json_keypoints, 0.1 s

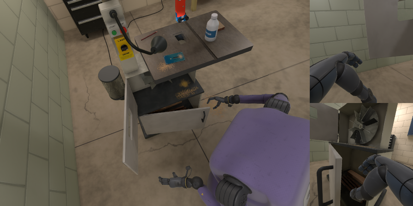R 559 -369 406, 34 59 -73, 93 -11 34, 52, tips 17 6 106, 26 74 107, 7 74 107. L 502 329 513, 67 -2 -74, -41 -84 -35, 83, tips 17 11 104, 26 -92 107, 7 -92 107. Camera 340 440 1707, 41 -35 -84, -77 -62 -11
{"right": {"points": [517.7, -440.0, 494.4, 525.1, -365.4, 394.1, 592.1, -373.5, 418.6], "thumb": [16.7, 6.4, 105.7], "index": [26.3, 73.8, 106.9], "middle": [7.2, 73.8, 106.9]}, "left": {"points": [421.4, 331.8, 601.1, 481.4, 286.3, 494.5, 523.4, 372.6, 530.6], "thumb": [16.8, 10.8, 104.2], "index": [26.3, -91.8, 106.6], "middle": [7.2, -91.8, 106.6]}}

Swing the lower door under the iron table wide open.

{"right": {"points": [544.4, -427.3, 494.0, 550.6, -352.7, 393.5, 615.8, -351.9, 424.0], "thumb": [16.8, 6.4, 105.7], "index": [26.3, 74.0, 106.4], "middle": [7.2, 74.0, 106.4]}, "left": {"points": [421.4, 331.9, 601.1, 481.3, 286.4, 494.5, 523.4, 372.7, 530.6], "index": [26.3, -91.7, 106.6], "middle": [7.2, -91.7, 106.6]}}
